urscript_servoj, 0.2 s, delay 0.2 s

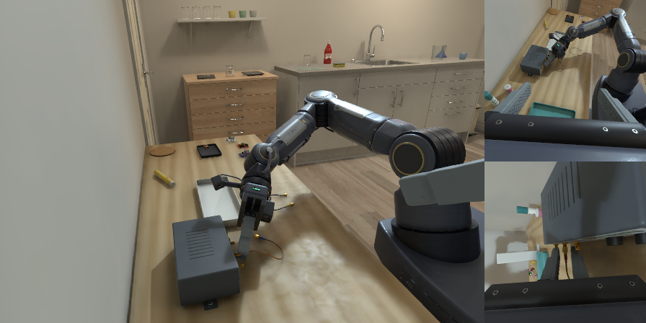R joints 79 65 76 115 144 -28 14, 474 -194 46, 46 76 -45, -2 -50 -86, 17. L joints -1 0 1 98 36 82 92, 375 111 332, 2 -83 -56, -99 -8 8, 110. Torso joints 448. Camera 606 258 431, -27 -88 -39, -95 30 -3
servoj([1.3843, 1.1294, 1.3262, 2.0020, 2.5152, -0.4892, 0.2443]) # right
rq_move(215) # right
servoj([-0.0091, 0.0013, 0.0099, 1.7111, 0.6362, 1.4240, 1.6135]) # left
rq_move(0) # left
set_torso([0.448])

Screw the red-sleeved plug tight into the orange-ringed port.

servoj([1.3319, 1.0102, 1.2816, 2.0222, 2.4863, -0.4505, 0.3077]) # right
servoj([-0.0079, 0.0023, 0.0087, 1.7114, 0.6366, 1.4245, 1.6110]) # left
